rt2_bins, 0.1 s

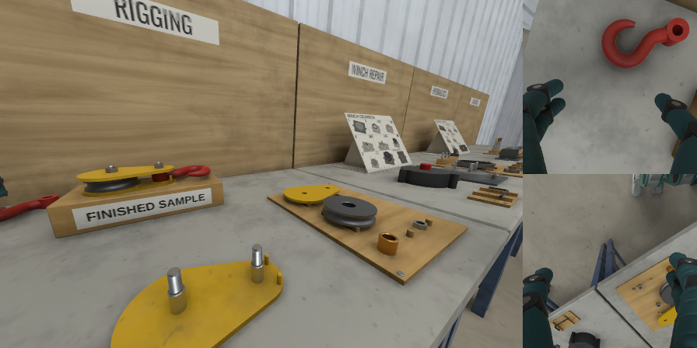R 306 -372 251, 0 0 -100, 0 100 0, 126, tips 0 -75 146, 12 74 147, -12 74 147. L 421 545 70, 23 25 -94, 76 -65 2, 103, tips 0 61 146, 12 -59 147, -12 -60 146. Base. Head 4 14. Camera 201 6 175, 97 7 -24, 7 -100 0

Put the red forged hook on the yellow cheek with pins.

0 128 128 128 128 128 128 0 128 128 128 128 128 128 128 128 128 131 129 129 123 130 163 45 128 128 128 128 128 128 128 128 128 128 128 128 128 128
